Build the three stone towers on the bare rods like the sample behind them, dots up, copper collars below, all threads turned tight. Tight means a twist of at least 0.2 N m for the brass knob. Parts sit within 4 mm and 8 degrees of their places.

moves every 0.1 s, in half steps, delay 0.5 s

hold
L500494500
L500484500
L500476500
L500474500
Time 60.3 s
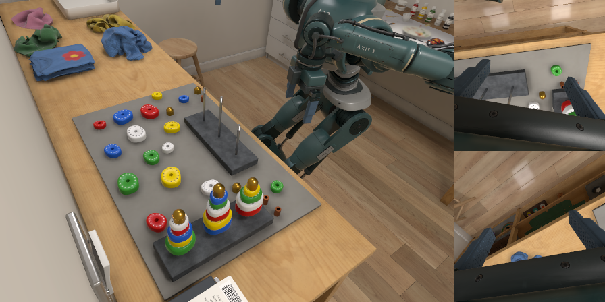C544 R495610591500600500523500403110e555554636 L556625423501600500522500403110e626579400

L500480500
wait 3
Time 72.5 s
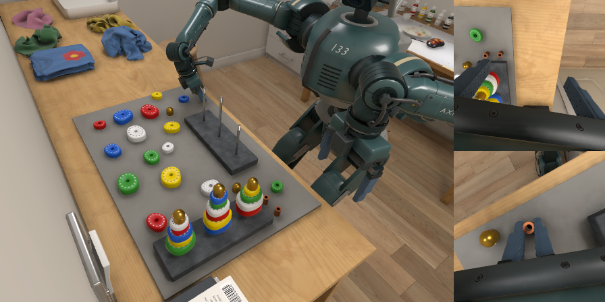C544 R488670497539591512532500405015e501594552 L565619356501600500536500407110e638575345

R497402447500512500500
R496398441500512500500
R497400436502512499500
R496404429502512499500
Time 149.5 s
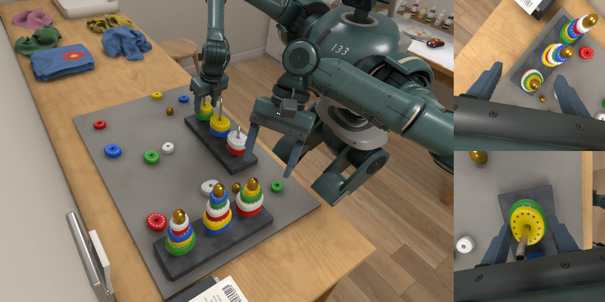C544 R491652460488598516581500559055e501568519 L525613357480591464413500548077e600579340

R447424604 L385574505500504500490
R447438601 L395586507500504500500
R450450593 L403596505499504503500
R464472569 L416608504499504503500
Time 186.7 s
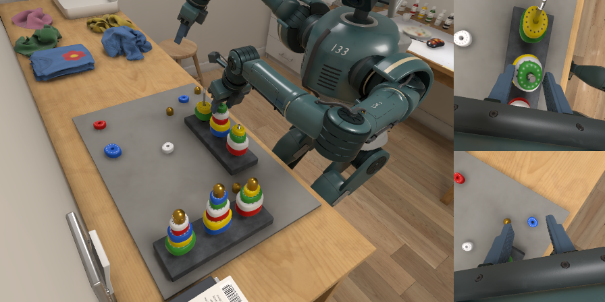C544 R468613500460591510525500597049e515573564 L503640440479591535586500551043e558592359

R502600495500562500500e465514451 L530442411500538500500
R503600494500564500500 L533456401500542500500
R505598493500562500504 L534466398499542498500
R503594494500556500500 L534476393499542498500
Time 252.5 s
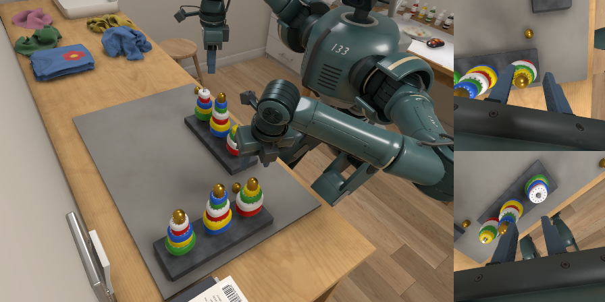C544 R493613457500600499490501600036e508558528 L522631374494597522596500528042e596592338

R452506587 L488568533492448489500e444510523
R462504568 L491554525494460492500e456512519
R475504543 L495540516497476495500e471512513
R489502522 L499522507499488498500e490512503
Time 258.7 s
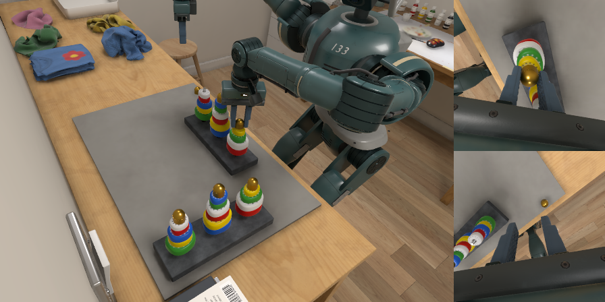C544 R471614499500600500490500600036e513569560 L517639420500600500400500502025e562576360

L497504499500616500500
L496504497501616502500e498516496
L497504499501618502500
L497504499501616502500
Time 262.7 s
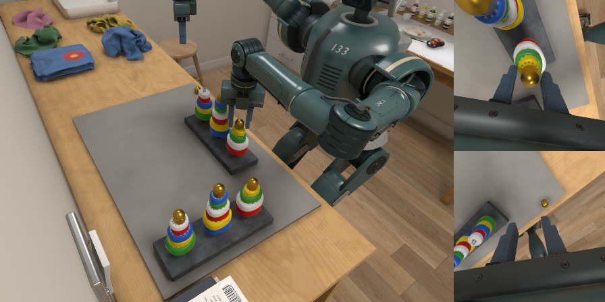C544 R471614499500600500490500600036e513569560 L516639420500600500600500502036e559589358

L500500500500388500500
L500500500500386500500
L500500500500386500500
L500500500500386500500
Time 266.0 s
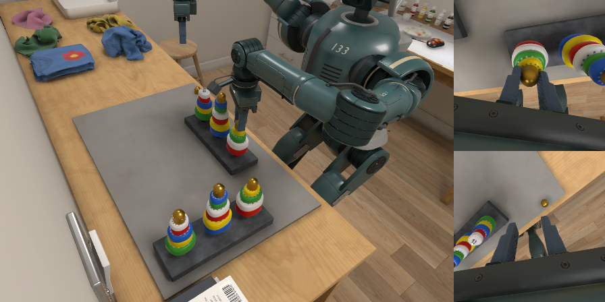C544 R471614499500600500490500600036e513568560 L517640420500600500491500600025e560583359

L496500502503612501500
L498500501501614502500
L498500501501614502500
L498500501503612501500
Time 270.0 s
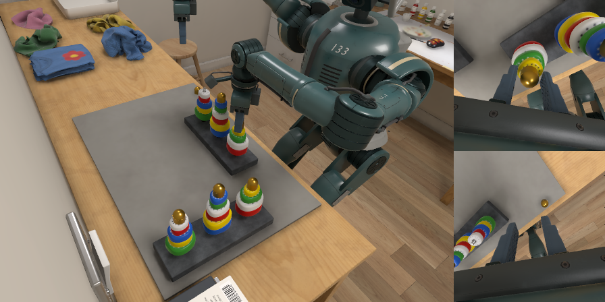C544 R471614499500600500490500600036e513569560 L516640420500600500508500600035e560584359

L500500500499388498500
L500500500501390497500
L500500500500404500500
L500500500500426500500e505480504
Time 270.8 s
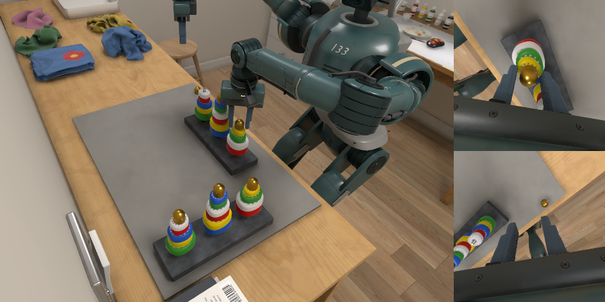C544 R471614499500600500490500600036e513569560 L516640420500600500400500499035e561577360

L500500500500500500500
hold
L500500500500514500465
L500500500500542500500
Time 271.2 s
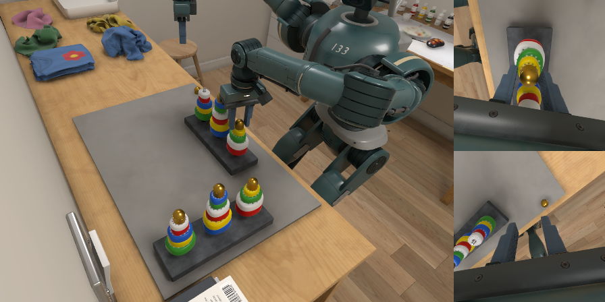C544 R471614499500600500490500600036e513569560 L516640420500600500407500464035e562574361

L500500500500572500500
L499500498500596500500
L499500498501608502500
L499500498501612502500
L497500499500612500500
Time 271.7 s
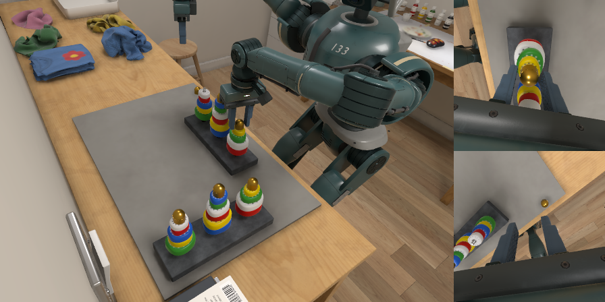C544 R471614499500600500490500600036e513569560 L516640420500600500405500468034e562574361

L497500499501612502500
L497500499501614502500e500512496
L497500499501614502500
L497502499501614502500
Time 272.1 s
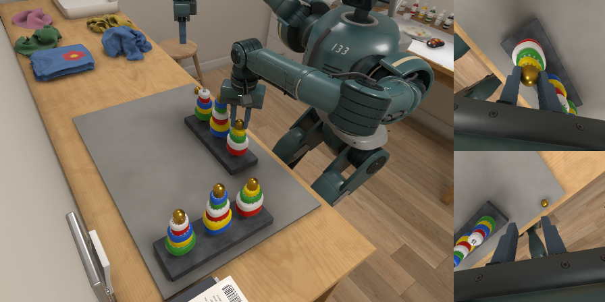C544 R471614499500600500490500600036e513569560 L517640420500600500405500532025e561578360

L497502499501614502500
L496502500501612502500
L496502500501612502500
L496502500501614502500
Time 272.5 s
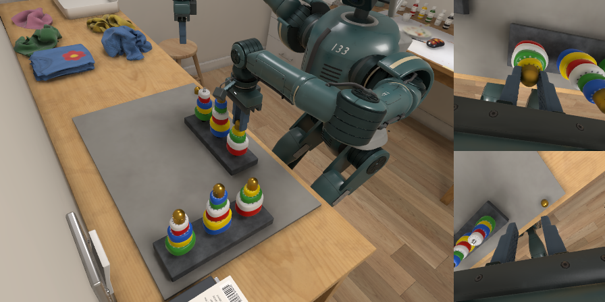C544 R471614499500600500490500600036e513569560 L517640420501600500460500592025e560582359

L496502502503614501500e499510498
L498502501503612501500
L498502501501614502500
L498502501501614502500
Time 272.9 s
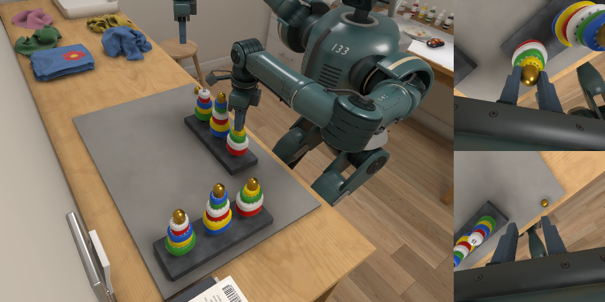C544 R471614499500600500490500600036e513569560 L517640420501600499541500591025e560586358

L498502501501614502500
L498502501500614500500
L498502501500614500500e496508502
L498502501500614500500
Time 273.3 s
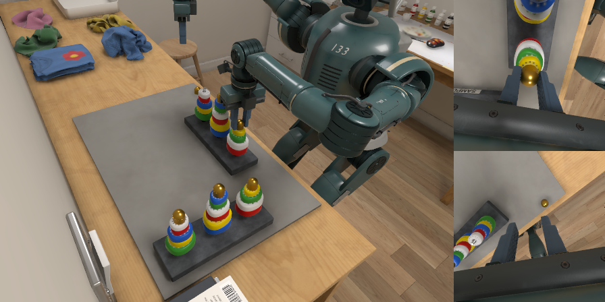C544 R471614499500600500490500600036e513569560 L517640420500600500595500531025e559588358

L500502500501612502500
L500502500501614502500
L500502500500614500500
L500502500500614500500
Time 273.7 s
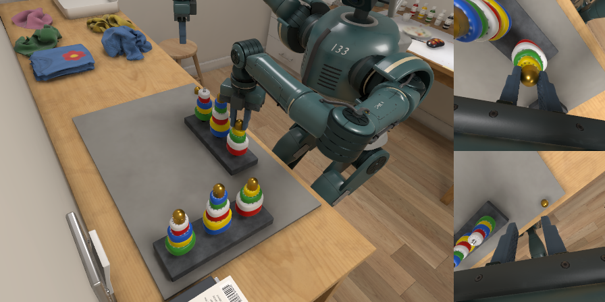C544 R471614499500600500490500600036e513569560 L517640420500600500587500450025e559592358

L500502500500612500500e498506501
L499502498500602500500
L499502498500586500500
L499502498500544500510
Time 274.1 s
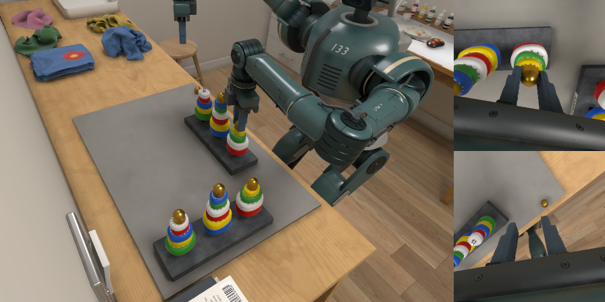C544 R471614499500600500490500600036e513569560 L516640420500600500521500402025e558594358

L499502498500484500500
L500500500500436500500
L500498500500406500500
L500498500500392500500e504486498
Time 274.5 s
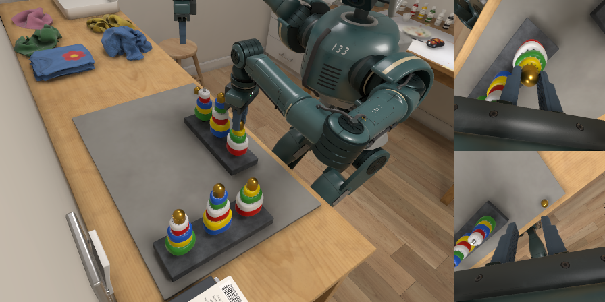C544 R471614499500600500490500600036e513569560 L516640420500600500444500417025e558596358

L500500500500386500500
L500500500500386500500
L500500500502386499500
L500500500502386499500e503484501
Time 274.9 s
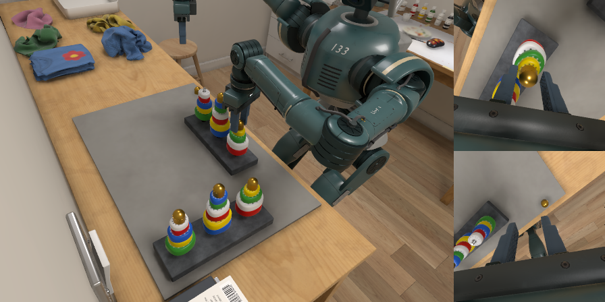C544 R471614499500600500490500600036e513569560 L516640420500600500445500416035e558596358

L500500500499388498500
L501500502499386498500
L501500502500386500500
L500500500500386500500
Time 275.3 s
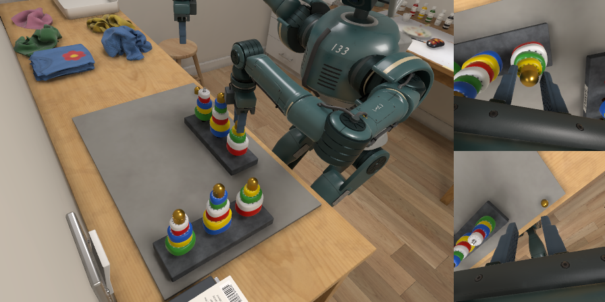C544 R471614499500600500490500600036e513569560 L516640420500600500523500403035e558594358

L500500500500388500500
L500500500500388500500
L500500500500388500500e504482500
L500500500500388500500
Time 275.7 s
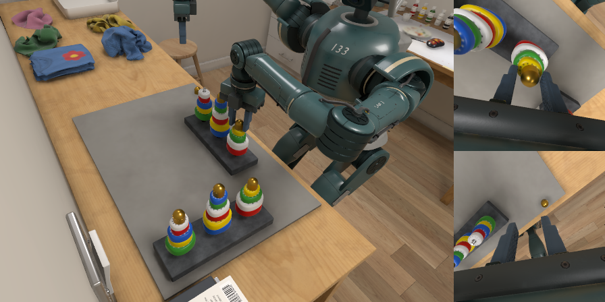C544 R471614499500600500490500600036e513569560 L516640420500600500588500453035e559591358

L500500500499386498500
L500500500500386500500
L500500500500386500500
L500500500500386500500e504480503
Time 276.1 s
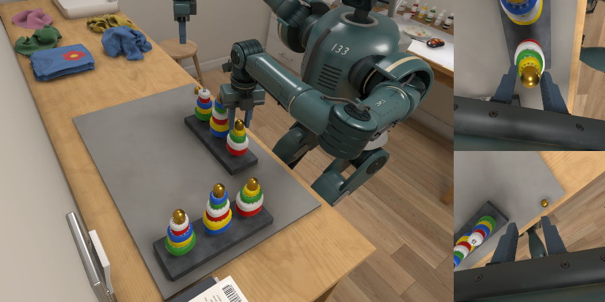C544 R471614499500600500490500600036e513569560 L516640420500600500594500534035e559589358

L500500500500386500500
L500500500499386498500
L500500500502386499500
L501500502500386500500
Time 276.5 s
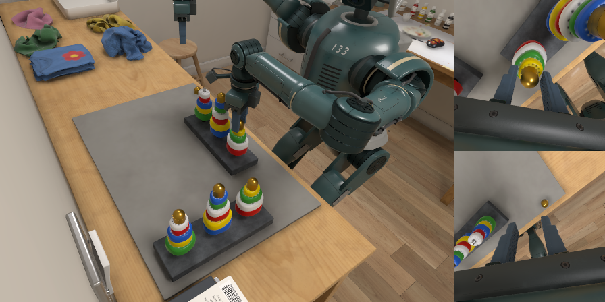C544 R471614499500600500490500600036e513569560 L516640420500600500538500592035e560586358

L500500500499386498500e502478508
L500500500499388498500
L500498500500388500500
L501498502500396500500
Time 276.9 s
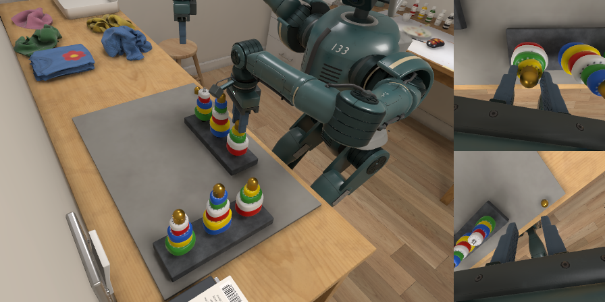C544 R471614499500600500490500600036e513569560 L516640420500600500457500590035e560582359

L500500500500414500500
L500500500500442500500
L500500500500472500500
L500500500
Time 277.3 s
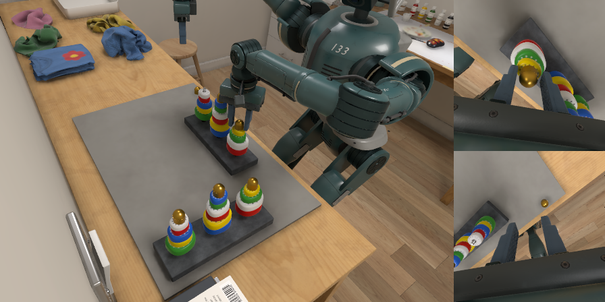C544 R471614499500600500490500600036e513569560 L516640420500600500404500529035e561578360

hold
hold
L500500500500530500465
L500500500500560500500
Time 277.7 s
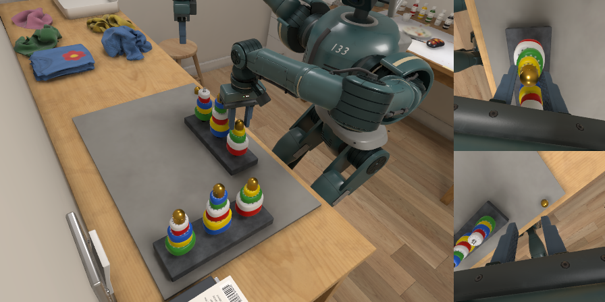C544 R471614499500600500490500600036e513569560 L516640420500600500406500467035e562576361

L500500500500586500500
L499502498500602500500
L499502498500610500500e496514497
L499502498501614502500
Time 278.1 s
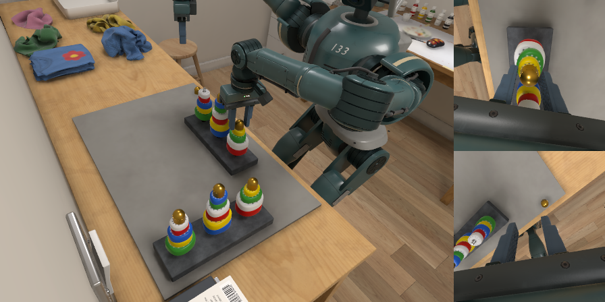C544 R471614499500600500490500600036e513569560 L516640420500600500406500466035e562575361

L497502499501614502500
L497502499501614502500
L497502499501614502500
L497502499501614502500
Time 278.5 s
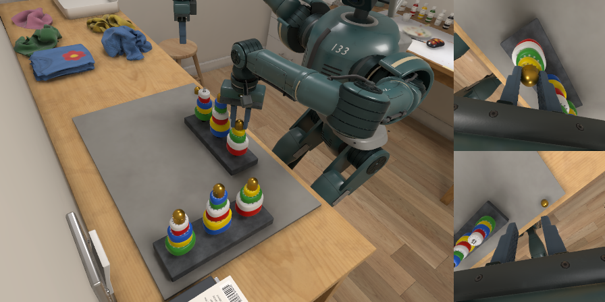C544 R471614499500600500490500600036e513569560 L517640420500600500405500531024e561579360

L497502499501614502500
L496502500503614501500e499510498
L496502500503612501500
L496502500501614502500
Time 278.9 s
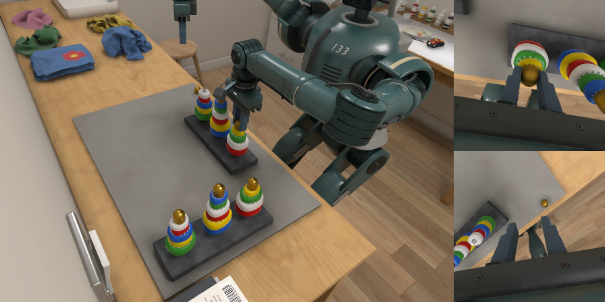C544 R471614499500600500490500600036e513569560 L517640420500600500460501592024e560582359

L496502502501614502500
L496502502503614501500
L496502502503614501500
L498502501503614501500
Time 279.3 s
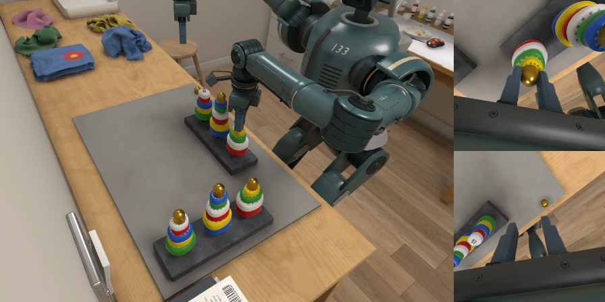C544 R471614499500600500490500600036e513569560 L517640420501600500541500591024e560585358

L498502501503614501500e501508497
L498502501501614502500
L498502501501614502500
L498502501501614502500
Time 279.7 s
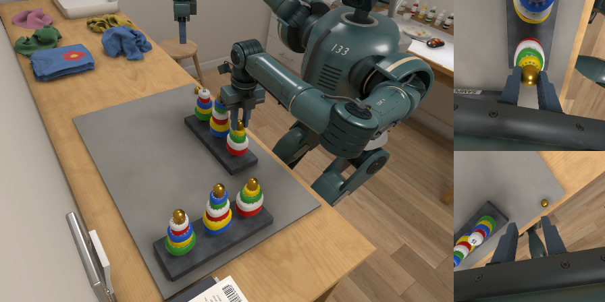C544 R471614499500600500490500600036e513569560 L517640420500600499595500530024e559589358

L500502500501614502500
L500502500501614502500
L500502500501614502500
L500502500501614502500
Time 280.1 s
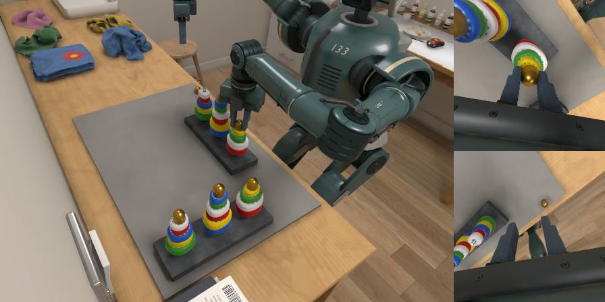C544 R471614499500600500490500600036e513569560 L516640420500600500586500449024e559591358

L500502500501614502500e503504496
L502502499502612499500
L501502497500594500500
L501502497500568500511
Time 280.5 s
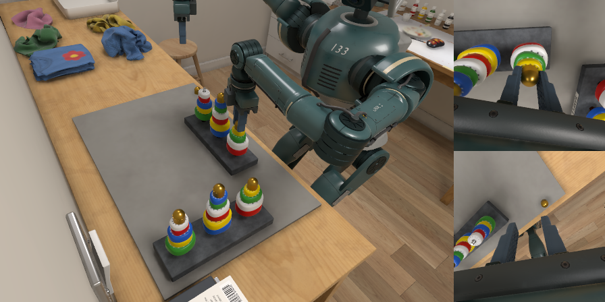C544 R471614499500600500490500600036e514569560 L516640420500600500519500402024e558594358

L501502497500514500500
L499500498502458499500
L500500500500418500500
L500500500500396500500
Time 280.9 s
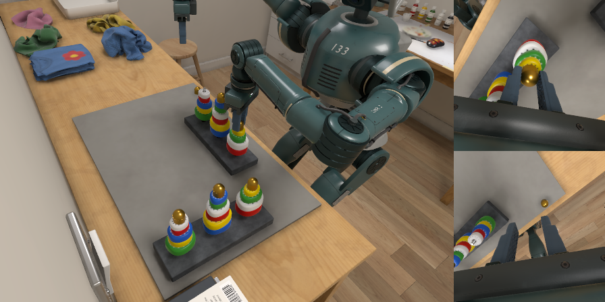C544 R471614499500600500490500600036e513569560 L516640420500600500442500419024e558595358

L500500500500388500500e504486498
L500498500499386498500
L501498502499386498500
L501500502500384500500
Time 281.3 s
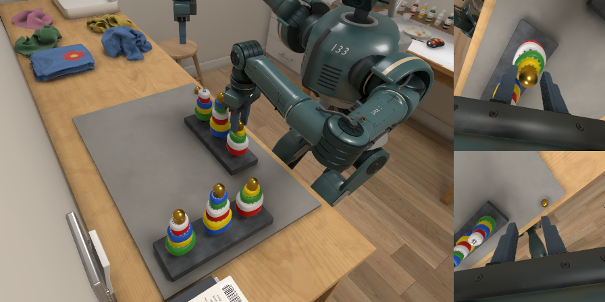C544 R471614499500600500490500600036e513569560 L516640420500600500444500417035e558596358

L500500500500386500500
L500500500500386500500
L498500501500386500500e503484501
L500500500500386500500
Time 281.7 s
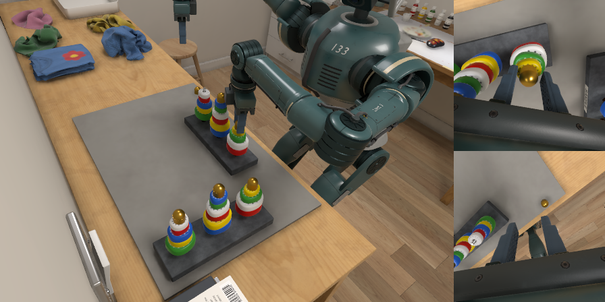C544 R471614499500600500490500600036e513569560 L516640420500600500523499403035e558594358

L500500500500386500500
L500500500500386500500
L500500500500386500500
L500500500500386500500e503484501
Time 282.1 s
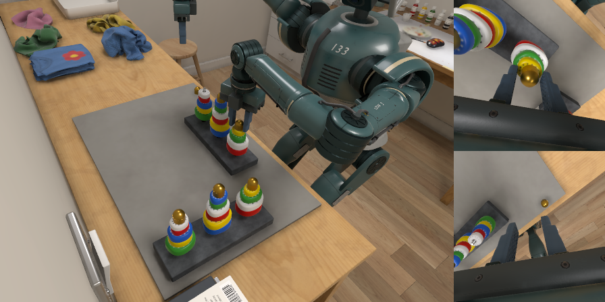C544 R471614499500600500490500600036e513569560 L516640420500600500588500453035e559592358

L500500500500386500500
L500500500500386500500
L500500500500386500500
L500500500499388498500e504482503
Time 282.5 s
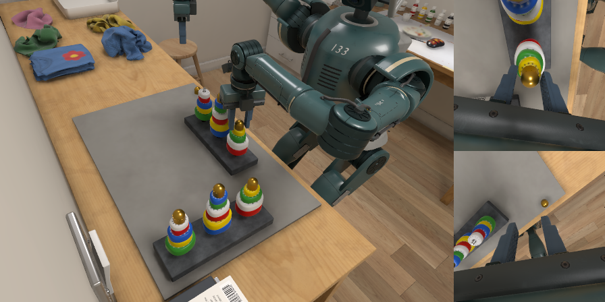C544 R471614499500600500490500600036e513569560 L516640420500600500594500535035e559590358

L501500502502386499500
L501500502500384500500
L500500500499386498500
L500500500499388498500
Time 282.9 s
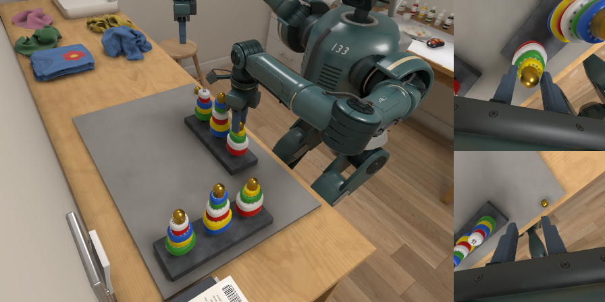C544 R471614499500600500490500600036e513569560 L516640420500600500536500593035e560587358

L500500500500404500500
L500500500500426500500e504482503
L500500500500458500500
L500500500500486500500
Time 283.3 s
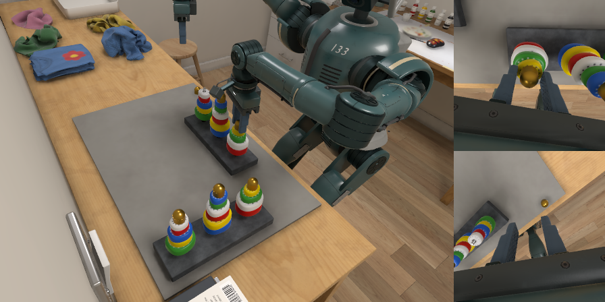C544 R471614499500600500490500600036e513569560 L517641420500600500454500589035e560583359

L500500500
hold
hold
hold
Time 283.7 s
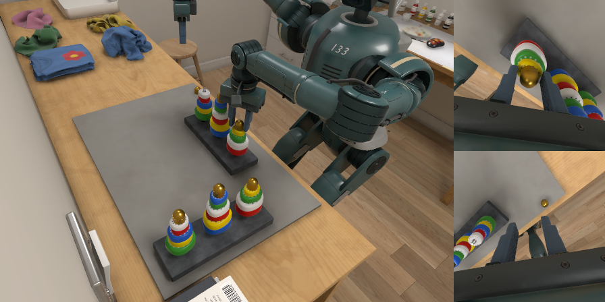C544 R471614499500600500490500600036e513569560 L516640420500600500410500544035e561580359

hold
L501500502
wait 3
L500500500500528500465
L500500500500558500500
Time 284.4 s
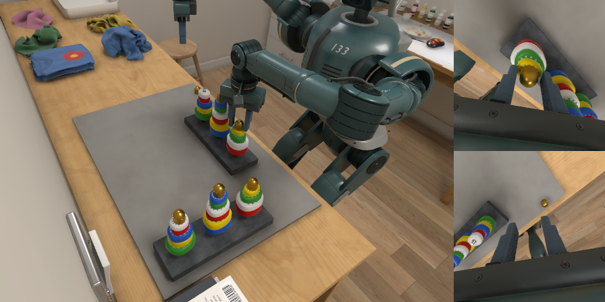C544 R471614499500600500490500600036e513569560 L516640420500600500409500542035e561580359

L499502498500586500500
L497502499501604502500
L497502499501612502500
L496500502501614502500
L496500502501614502500
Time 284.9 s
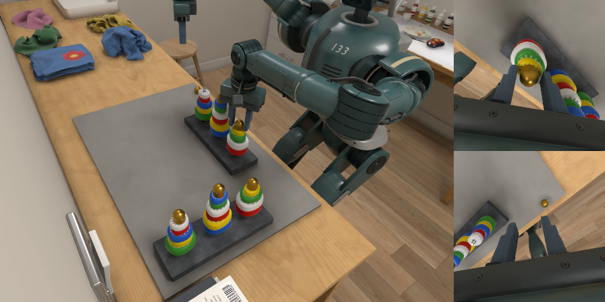C544 R471614499500600500490500600036e513569560 L517640420500600500413500549032e561580359

L496500502501614502500e497512499
L496500502501614502500
L496500502501616502500
L498502501503616501500
